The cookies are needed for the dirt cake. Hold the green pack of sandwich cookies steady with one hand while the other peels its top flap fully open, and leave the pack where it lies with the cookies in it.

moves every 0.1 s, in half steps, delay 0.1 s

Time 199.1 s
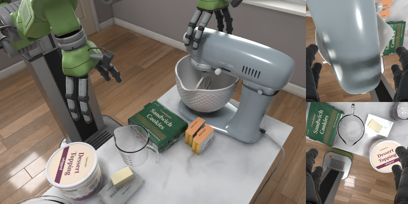C544 R460596356512599499461503408126t518426647i518574647m482574647r482426647e401565406 L540592414498599488418491443126t518574647i518426647m482426647r482574647e485557469

R497498503 L497498503
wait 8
R499500503 L496496501t500499500i500501500m500501500r500499500
R503506503499498498500t500506500i500494500m500494500r500506500 L492480496493496498500t500494500i500506500m500506500r500494500
R506512506499496496500t500512500i500489500m500489500r500511500 L489458491488492496500t500488500i500512500m500512500r500488500
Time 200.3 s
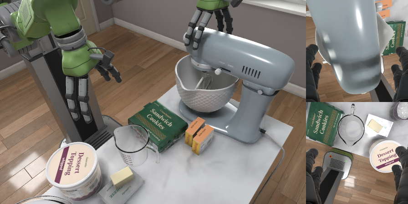C544 R461596356512599499461503408126t518426647i518574647m482574647r482426647e401565406 L540592414498599488418491443126t518574647i518426647m482426647r482574647e485556469

R510520511498496494500t500511500i500489500m500489500r500511500e504514499 L481438487481486494500t500489500i500511500m500512500r500489500e485492507
R512524517498494494500t500509499i500490499m500490499r500510499e501506504 L475426481478482491500t500491500i500511500m500511500r500489500e480490509
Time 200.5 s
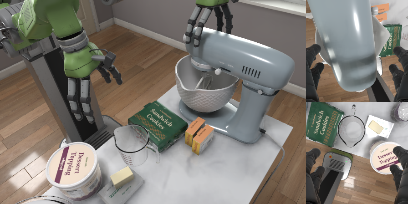C544 R462597356513599498462504407119t518433647i518567647m482567647r482433647e401567406 L539588413500599484420490441119t518567647i518433647m482433647r482567647e485556469

R511528520498492494500t500506500i500489500m500489500r500511500e500500506 L470428479475478489500t500494500i500511500m500511500r500489500e477500506
R509528520497492492500t500505500i500489500m500489500r500511500e498500507 L464434476476478491500t500495500i500511500m500511500r500489500e477512501
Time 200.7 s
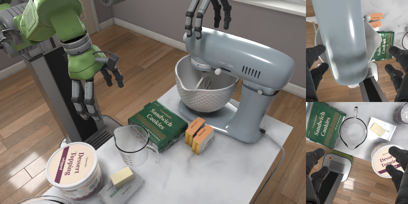C544 R463600358515599498464504407105t518439647i518561647m482561647r482439647e401568407 L537580411504597476423488437105t518560647i518440647m482440647r482560647e482555470

R508530518497492492500t500505500i500488500m500488500r500512500e494502508 L462450475477478493500t500495500i500511500m500511500r500489500e474518498
R508530518497492492500t500507500i500489500m500489500r500511500e496504508 L459462472478476493500t500493500i500511497m500511497r500489497e472526497
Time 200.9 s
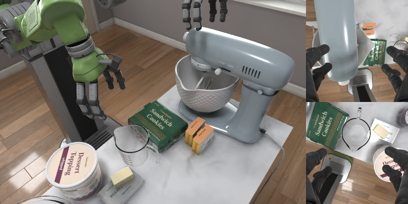C544 R464602359517599498467504406097t518442647i518555647m482555647r482445647e399568409 L535575409509595470427485433097t518558647i518445647m482445647r482555647e479557471

R507530521499492492500t500508500i500489500m500489500r500511500 L457478472478474493500t500492500i500511493m500511492r500489493
R506530523499492490500t500508500i500488500m500488500r500512500 L454492471479476494500t500492500i500512487m500512487r500488487
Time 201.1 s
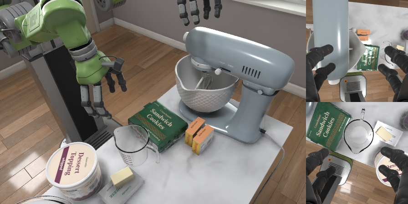C544 R465605361519598498470504405087t518446647i518548647m482548647r482452647e398569411 L531570406514592463432482429087t518554647i518452647m482452647r482548647e476559471

R504528524497490492500t500509500i500488500m500488500r500512500 L452508472480476496500t500491497i500512487m500512487r500488487
R504528524497490492500t500509500i500488500m500488500r500512500 L451518474480474496500t500491493i500511491m500511491r500489491
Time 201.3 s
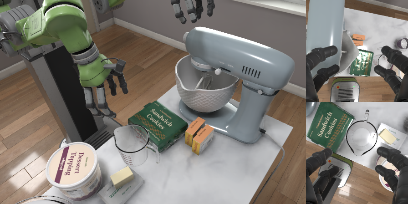C544 R467609364523597498473505404072t518452647i518540647m482540647r482460647e397573413 L526568401521587456440476423070t518548647i518462640m482463639r482538640e472565470

R504528524497492492500t500509500i500494500m500494500r500506500 L449532479478474499500t500491490i500510496m500510496r500490496
R505528526497492492500t500511500i500495500m500495500r500505500 L448542484479474501500t500489487i500509499m500510499r500491499
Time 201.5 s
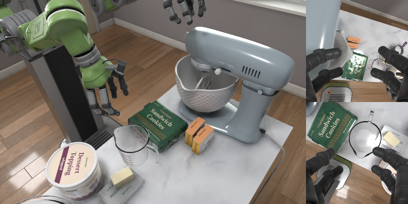C544 R467612365524597498476504403062t518456647i518534647m482534647r482466647e396577414 L522569399525585453445473421059t518543645i518468633m482469633r482532633e469572469

R503524528498492494500t500512500i500496500m500496500r500504500 L446552491479474501500t500490491i500512500m500512500r500488500
R503524528498490494500t500502500i500494499m500494499r500506499 L446562497480476503500t500492495i500505500m500505500r500495500
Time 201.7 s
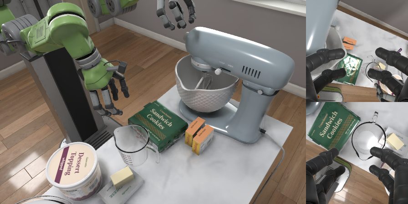C544 R468615368528596498480504402050t518464647i518530647m482530647r482470647e394581416 L516574396532580449455465418044t518535636i518475631m482476631r482525631e464581470

R503524528497490492500t500510497i500481495m500481495r500519495 L445570506479476505500t500494498i500506500m500505500r500494500
R503526528497492492500t500504500i500499500m500499500r500501500 L445574512479476505500t500495499
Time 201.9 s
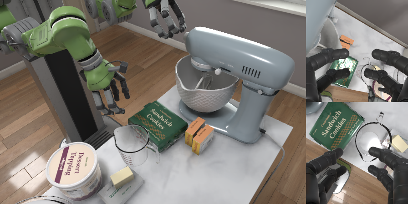C544 R468617370529596498482504402042t518470647i518528647m482528647r482472647e393584418 L512578395535577446461460417034t518530632i518480631m482481631r482520631e459590472

R501524529498492494500t500510498i500491497m500491497r500509497 L446576520477476506500t500495500
R501524529498492494500t500499501i500509502m500509502r500491502 L448576528477478508500t500493500
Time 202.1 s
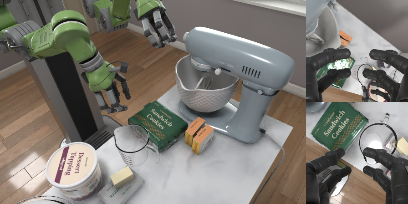C544 R469621374533595498486503401027t518475645i518518645m482518645r482482645e391587420 L505588396540572443471451418026t518525631i518483631m482483631r482517631e453600476

R501524529497492492500 L453578535478478510500t500493500
R501524529497492492500 L457576540478478510500t500494500
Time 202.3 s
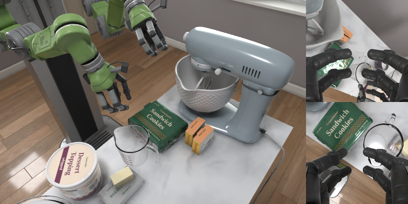C544 R470623377534594499489502401025t518477645i518518645m482518645r482482645e390590422 L499596399543568440479443420022t518522631i518484631m482484631r482516631e447610482

R502522531498492494500 L462572543476478510500t500499499i500503498m500503499r500497498
R501524529498492494500 L467568541477478512500t500497497i500507496m500507496r500493496
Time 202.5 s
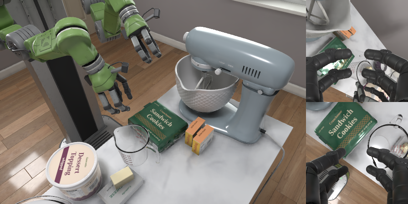C544 R470626380537593499492502400035t518474646i518525646m482525646r482475646e388593424 L495604403545564439488436424017t518517631i518484631m482484631r482516631e442618490

R499526528497492492500 L473566539477478512500t500499500i500499500m500499500r500501500
R499526528497492492500 L478566535477478512500i500497501m500498501r500503501
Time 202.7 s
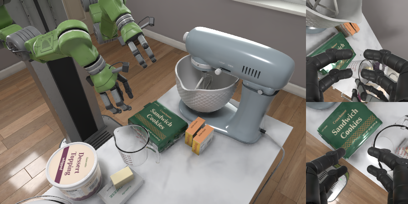C544 R470628383539592499495501400036t518474646i518526646m482526646r482474646e386595426 L492611407548561437496429429014t518517630i518487629m482487629r482513629e437624498

R498526526497492492500 L482566529476480510500i500496502r500504502
R498528524497490492500 L487566523475480508500
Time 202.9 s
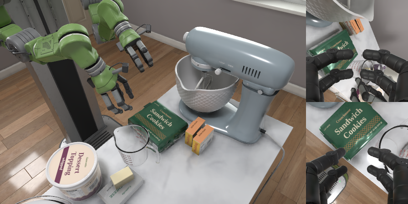C544 R470631385541591499498500400036t518474646i518526646m482526646r482474646e384597428 L489618411550558436505424436014t518516630i518486630m482486630r482514630e432629507

R496530520497490492500 L487570517475480508500
R495532516498492494500 L484576510473482507500
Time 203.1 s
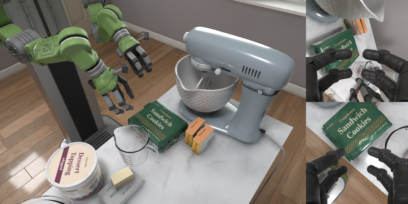C544 R470634388544590500501499400036t518474646i518526646m482526646r482474646e382600430 L488625413553554434512419443015t518516631i518484630m482485630r482516630e429632514

R493534511498494494500 L481584500470488506500
R493536504497494492500 L472586493470494504500
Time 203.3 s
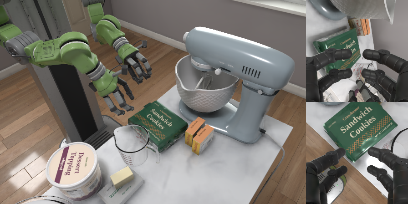C544 R470638390546589500505498400036t518474646i518526646m482526646r482474646e380602431 L487632414556549433518414452015t518516631i518484630m482485630r482516630e426633521

R491530499497494492500 L466576488473500503500
R490526497 L464562487479504501500
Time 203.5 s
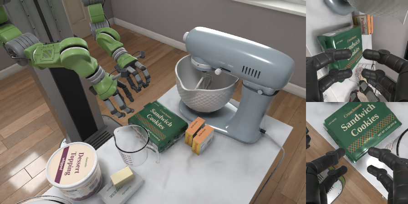C544 R470641390548588501507497400036t518474646i518526646m482526646r482474646e378604432 L485641413557543430520410462016t518516631i518484630m482485630r482516631e424635527

R492518494499498496500 L470544487485506501500
R494512496 L478530491492506501500
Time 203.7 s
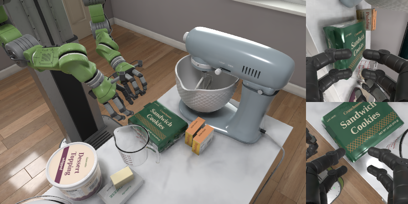C544 R469644390549587501508496400036t518474646i518526646m482526646r482474646e376606433 L481648412557537426520407469016t518516631i518484630m482485630r482516630e423635531

R497504497 L488516496496504499500
R498500501
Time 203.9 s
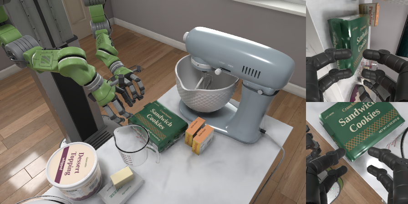C544 R468646389550586501509496400036t518474646i518526646m482526646r482474646e376606433 L478652410555535424520406471016t518516631i518484630m482485630r482516630e424636532

hold
hold
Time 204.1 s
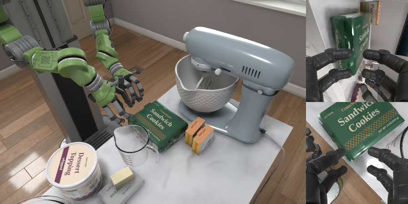C544 R468646389550586501509496400036t518474646i518526646m482526646r482474646e376606433 L478653410554534423520406472016t518516631i518484630m482485630r482516630e423636532

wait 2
R499498503 L497496503
R497496503
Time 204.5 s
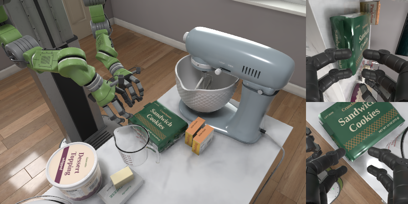C544 R468646389550586501509496400036t518474646i518526646m482526646r482474646e375606433 L478653410554534423520406472016t518516631i518484630m482485630r482516630e423636532

hold
hold
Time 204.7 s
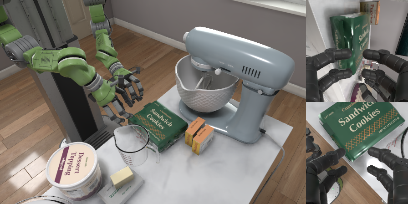C544 R468646389550586501509496400036t518474646i518526646m482526646r482474646e375606433 L478652410554534423520406472016t518516631i518484630m482485630r482516630e423636533

hold
R504520501 L503504497
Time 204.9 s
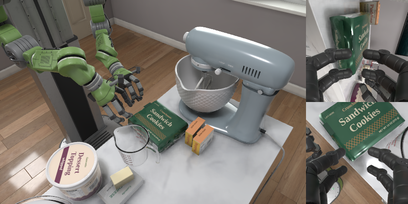C544 R468646389550586501509496400036t518474646i518526646m482526646r482474646e375606433 L478652410554534423520406472016t518516631i518484630m482485630r482516630e423635533

R509538501e505520496 L506508494e501502497
R507540502 L510510492
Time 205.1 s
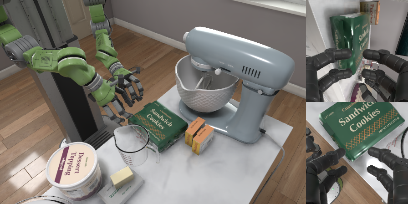C544 R468647389550586501509496400037t518474646i518526646m482526646r482474646e376607433 L478653410554534423520406472016t518516631i518484630m482485630r482516630e423636532

R501532502500500500500 L510510492
R499526503 L510508492498500501500
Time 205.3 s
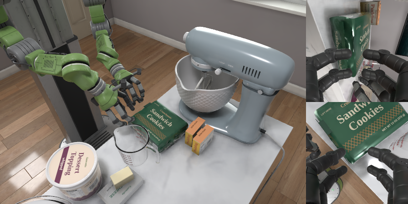C544 R469652389550587501509496400037t518474646i518526646m482526646r482474646e376609433 L479654409554534423520406472016t518516631i518484630m482485630r482516630e424636531

R497524503 L509508490
R496518501 L509506490
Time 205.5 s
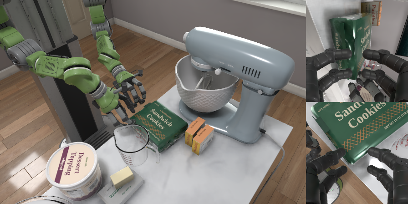C544 R469655389550587501509496400037t518474646i518526646m482526646r482474646e376610433 L480655408554534423520406472016t518516631i518484630m482485630r482516631e424636530

R496518501 L509504490
R498522501 L509504490
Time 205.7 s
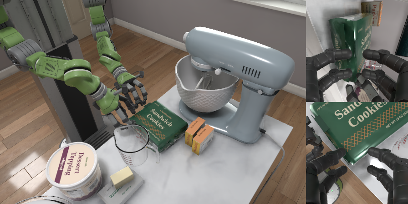C544 R469656389551586501509496400036t519474646i518526646m482526646r482474646e376611433 L481655407554534423520406473016t518516631i518484630m482485630r482516630e424636528

R498524501t499499501 L509502489
L511502488
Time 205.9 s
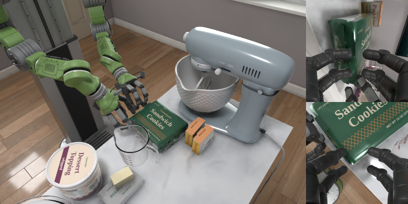C544 R470656389551586501509496400035t519475645i518526646m482526646r482474646e376611433 L482656406554534423520406473016t518516631i518484630m482485630r482516630e424637527

R497524499t499500501i500496499m500496499r500504499 L511502488
Rt499504500i500490498m500490498r500510498 L509498490
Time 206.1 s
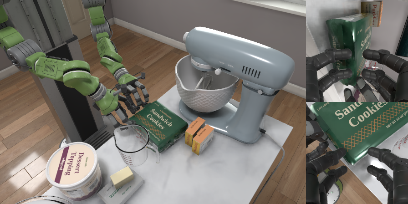C544 R470656389552585502509497400035t519475645i518526646m482526646r482474646e376611433 L483656405554534423520406473016t518516631i518484630m482485630r482516631e425637526

R498524501t499508499i500485496m500486496r500514496 L506494494
Ri500490497m500490497r500510497 L503484497
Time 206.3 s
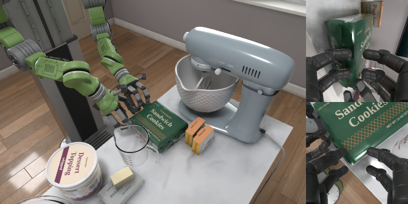C544 R470656389552585502509497400031t519476645i518523646m482523646r482477646e376611433 L484656404554534423520406473015t518516631i518484630m482485630r482516630e425637525

Rt499495502i500508502m500508502r500492502 L502476499t500496500i500502500m500502500r500497500
Rt499492503i500513503 L501470497t500494500i500501500m500505500r500495500
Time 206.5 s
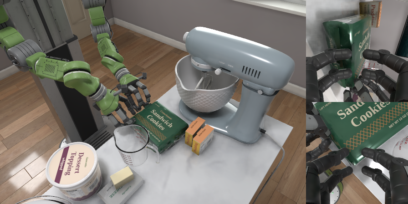C544 R470656389552585502509497400018t519480644i518515643m482514643r482486643e376611433 L484655404554534423520406473016t518516631i518484631m482485630r482516630e425637524

Rt499491504i500515504 L503464495i500503498r500495500
Rt498491504i500511503 L503464490503500501500t500496500i500504497m500505500r500495500
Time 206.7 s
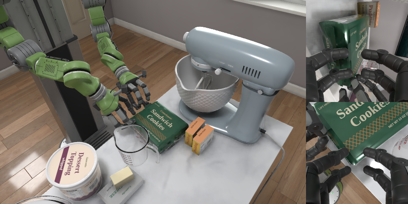C544 R470656389552585502509497400026t519479644i518521645m482522646r482478646e375611433 L484652404554534423520406472018t518512631i518479633m482487630r482513631e425637524

Rt498490503i500508502 L504476488505498503500t500497500m500505500r500495500
Rt498490503i500506501m500501500r500499500 L506482487505498503500t500497500m500505500r500495500
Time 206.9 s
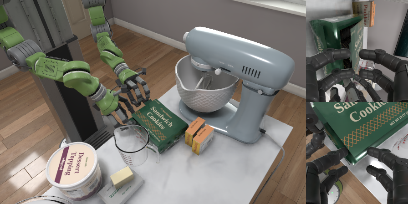C544 R470656389552585501509496400031t519478645i518525646m482525646r482475646e375611433 L484649404554534423520406473012t518510631i518482631m482489630r482511631e425636523

Rt498489503 L509486489504500501500t500497500m500505500r500495500
Rt498489503i500503500 L506490494504500501500t500497500
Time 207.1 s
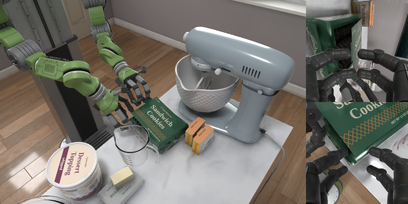C544 R470656389552585501508496400035t519478645i518529647m482526646r482474646e375611433 L485646402555536424521407471009t518508631i518483630m482493631r482508631e426636521

Rt498488503i500497499 Lt500498498i500506498m500506497r500494497
Ri500495499 Lt500493494i500515493m500514490r500485490
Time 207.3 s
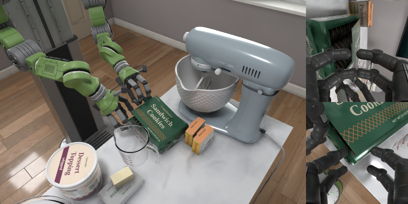C544 R470656389552585501508497400039t519477645i518532647m482526646r482474646e376611433 L486645401554537425521407469007t518506631i518483630m482494631r482507632e427636519

Rt498487504 Lt500488490i500522487m500522483r500478483
Ri500497500 Lt500488492i500519488m500523482r500477482
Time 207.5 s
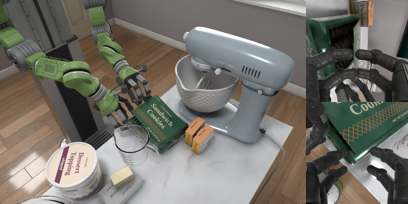C544 R470656389552585502508497400037t519477645i518530647m482526646r482474646e376611433 L486645401554538425522407469003t518505629i518486629m482494631r482506631e427636519

Rt498486504 Lt500488492r500477482
L503502501i500518488
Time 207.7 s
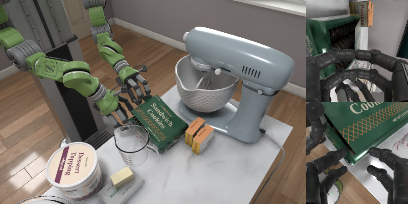C544 R470656389552585502508497400035t518476646i518527646m482526646r482474646e376611433 L486645401554538425522407469000t518503628i518490628m482495630r482505630e427636519

Rt498485503 L504504501t500488491i500519488m500523483r500476482
hold
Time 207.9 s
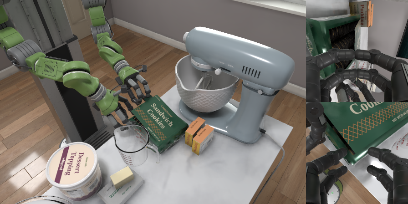C544 R470656388553585502508497400034t518476646i518526647m482526646r482474646e376611433 L486645401554538425522407469000t518502628i518490628m482495630r482505630e427636519

Rt498485503
Rt498484503
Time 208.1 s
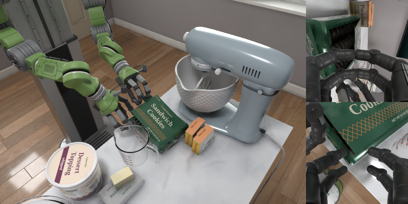C544 R470656388553585501508497400035t518476646i518526647m482526646r482474646e376611433 L486645401555538425522407469000t518502628i518490628m482495630r482505630e427636520

hold
R494520508 L503500501
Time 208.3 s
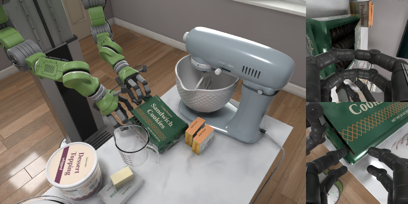C544 R470656388553585501508497400035t518476646i518526647m482526646r482474646e376611433 L486645401555538425522407469000t518502628i518490628m482495630r482505630e427636520

R491512511t498484503 L499494504502500499500
R490508514 L496484508506500500500
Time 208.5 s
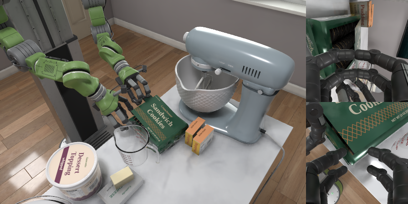C544 R470656388552585501508497400035t518475646i518526647m482526646r482474646e376611433 L486645401555538425522407469000t518502628i518490628m482495630r482505630e427636520

R487508517 L494474508509500501500
R487510517 L497464503511498501500
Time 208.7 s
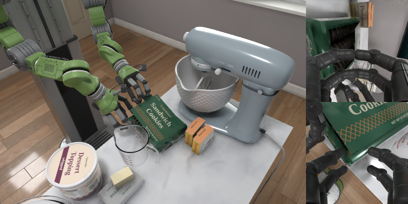C544 R469655389552586501508497400039t518471647i518526647m482526646r482474646e375611433 L485644402555539426522408468000t518502629i518490629m482495630r482505630e427636520

R488512515t500491502 L503454495515498501500
R491514510t500493501 L513444481520498502500t500494496i500511494m500513492r500487492
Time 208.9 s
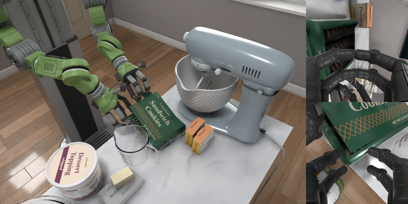C544 R468655390551586501508497400041t518469648i518526647m482526646r482474646e374611434 L485641403555542428523409465000t518502629i518490629m482495630r482505630e427635518

R494520506t500494501 L524434464522498503500t500500499i500501500m500501500r500499500
R496522506t499495501 L535432452522498503500t500501500i500499500m500499500r500501500
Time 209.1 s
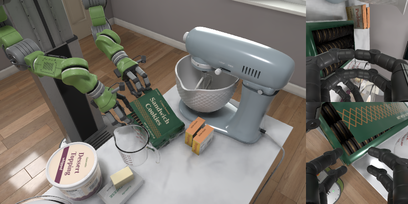C544 R468655391551586501508497400041t518469648i518526647m482526646r482474646e373611435 L486637402555546430523411461000t518502629i518490629m482495630r482505630e429634512

R496524506t499496501 L543440445525500504500t500502500i500498500
R497524503t499496501 L550450441522498507500t500501500i500500499
